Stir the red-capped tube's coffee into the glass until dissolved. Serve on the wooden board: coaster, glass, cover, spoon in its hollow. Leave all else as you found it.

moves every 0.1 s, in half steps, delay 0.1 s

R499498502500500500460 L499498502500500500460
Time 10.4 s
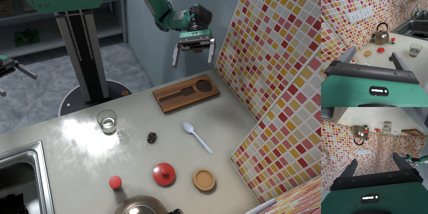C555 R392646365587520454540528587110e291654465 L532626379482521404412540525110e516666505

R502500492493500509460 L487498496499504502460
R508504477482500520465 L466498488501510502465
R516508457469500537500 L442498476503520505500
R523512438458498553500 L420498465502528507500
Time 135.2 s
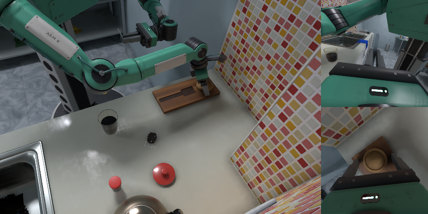C555 R562685409540592500499500400099e458630365 L469642429412492453453500588010e491661542

hold
R492488500e496506499
R484470500
R465452492
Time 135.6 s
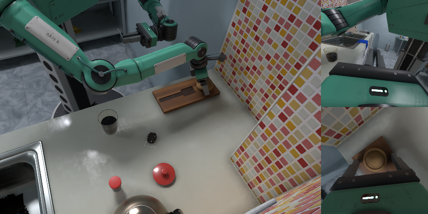C555 R561683409540592500499500400099e457631364 L469642429412492453453500588010e491661542

R443442480
R421448463499502502500
R408462452501504504500e445510429
R403474446501504504500e437514428
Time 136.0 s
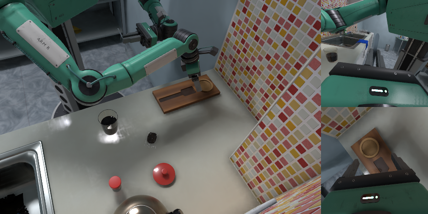C555 R546672402539592499498500400099e448631350 L469642429412492453453500588010e491661542

R400478443501504504500e431512429
R400478443499504504500
R402478444499504504500
R400480443501504504500
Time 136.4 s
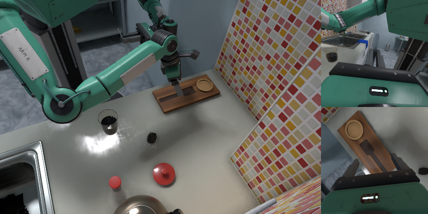C555 R525667390537593498495500400099e433632334 L469642429412492453453500588010e491661542

R400480443501504504500e420498443
R402480444501504504500e417496446
R400478443501504504500e415490447
R399480445500504506500e413484449
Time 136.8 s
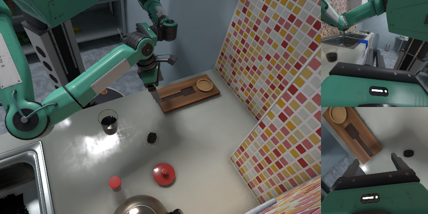C555 R504663378535594497492500400099e415631322 L469642429412492453453500588010e491661542

R402480444500504506500e409480454
R402478444501504504500
R401478446501504504500
R401480446499504504500
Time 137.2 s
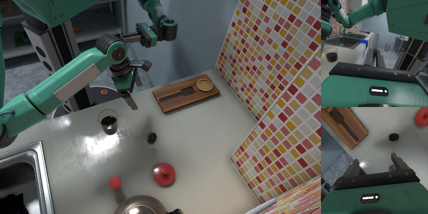C555 R483659366532595497489500401099e394625312 L469642429412492453453500588010e491661542

R403478444499504504500
R405482447501504504500
R414490451501504504500
R438506462
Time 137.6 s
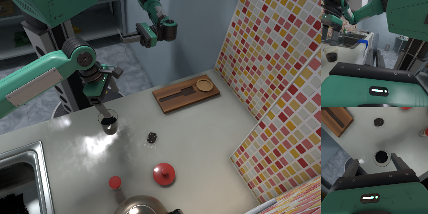C555 R463655355530595496486500401099e370615307 L469642428412492453453500588010e491661542

R474522480499502502500
R498526493
hold
hold
